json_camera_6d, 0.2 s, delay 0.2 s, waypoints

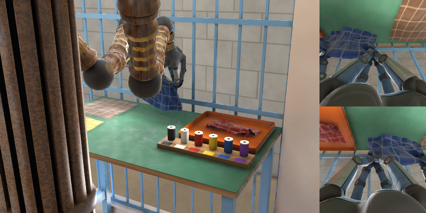R 73 -114 1680, 21 77 61, -28 -55 79, 2, tips 0 -9 179, 13 2 181, 0 13 181, -10 0 181. L -77 -141 1767, 21 76 61, -94 34 -9, 0, tips 0 8 183, 10 1 184, -1 -10 184, -10 0 182. Base. Camera 618, -2 -94 -33
{"right": {"position": [0.073, -0.114, 1.680], "rotation": [-0.937, 0.335, -0.098, -0.279, -0.549, 0.788], "gripper": 0.002, "thumb": [0.000, -0.009, 0.179], "index": [0.013, 0.002, 0.181], "middle": [0.000, 0.013, 0.181], "ring": [-0.010, 0.000, 0.181]}, "left": {"position": [-0.077, -0.141, 1.767], "rotation": [0.274, 0.555, -0.786, -0.937, 0.337, -0.090], "gripper": 0.000, "thumb": [0.000, 0.008, 0.183], "index": [0.010, 0.001, 0.184], "middle": [-0.001, -0.010, 0.184], "ring": [-0.010, 0.000, 0.182]}, "base": [0.000, 0.000, 0.000]}

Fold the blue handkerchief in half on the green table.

{"right": {"position": [0.061, -0.107, 1.663], "rotation": [-0.937, 0.335, -0.098, -0.279, -0.549, 0.788], "gripper": 0.000, "thumb": [0.000, 0.018, 0.161], "index": [-0.028, 0.000, 0.150], "middle": [0.000, -0.027, 0.151], "ring": [0.028, 0.000, 0.150]}, "left": {"position": [-0.090, -0.135, 1.751], "rotation": [0.274, 0.555, -0.785, -0.937, 0.337, -0.090], "gripper": 0.000, "thumb": [0.000, -0.026, 0.161], "index": [-0.039, 0.000, 0.150], "middle": [0.000, 0.036, 0.150], "ring": [0.032, 0.000, 0.149]}, "base": [0.000, 0.000, -0.001]}
